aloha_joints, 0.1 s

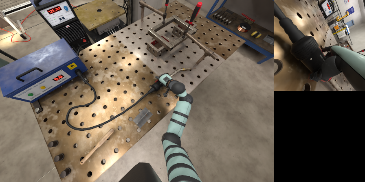R joints 63 17 93 -55 -60 -9, 372 -423 26, 2 -37 -93, 100 -3 3, 69, tips 23 20 127, 28 124 115, 5 84 130, -14 86 125, -38 95 107. Torso joints 209. Camera 243 -34 719, 28 -23 -93, -63 -78 0
[1.100, 0.303, 1.615, -0.961, -1.050, -0.156, 0.72, 0.023, 0.020, 0.127, 0.028, 0.124, 0.115, 0.005, 0.084, 0.130, -0.014, 0.086, 0.125, -0.038, 0.095, 0.107, 0.209]

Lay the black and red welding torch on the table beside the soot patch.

[1.098, 0.304, 1.616, -0.953, -1.055, -0.156, 0.57, 0.020, 0.040, 0.124, 0.028, 0.124, 0.114, 0.005, 0.072, 0.128, -0.013, 0.073, 0.124, -0.039, 0.097, 0.106, 0.209]
